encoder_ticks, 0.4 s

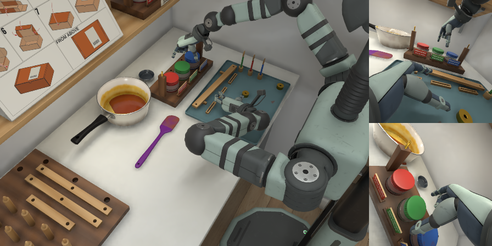R joints 131 16 15 79 6 -19 -34, 655 -211 117, 2 -4 -100, 94 34 1, 58, tips 13 -9 104, 13 87 104, 5 36 63, -9 34 55. L joints 82 0 67 111 6 84 8, 429 -183 50, 38 -83 -40, -91 -42 -1, 79, tips 12 7 104, 19 -82 106, 6 -86 105, -8 -34 55. Torso joints 696. Base. Camera 117 731 971, 32 -57 -76, -85 -52 3
3542,2229,2215,2944,2122,1837,1666,58,13,-9,104,13,87,104,5,36,63,-9,34,55,2984,2048,2806,3311,2116,3001,2144,79,12,7,104,19,-82,106,6,-86,105,-8,-34,55,696,0,0,2048

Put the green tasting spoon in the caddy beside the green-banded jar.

3690,2327,2133,3146,2110,1885,1601,35,13,8,104,12,70,105,5,36,62,-9,35,55,2984,2048,2806,3311,2115,3000,2144,79,13,7,105,20,-86,105,6,-86,105,-8,-34,55,696,0,0,2048
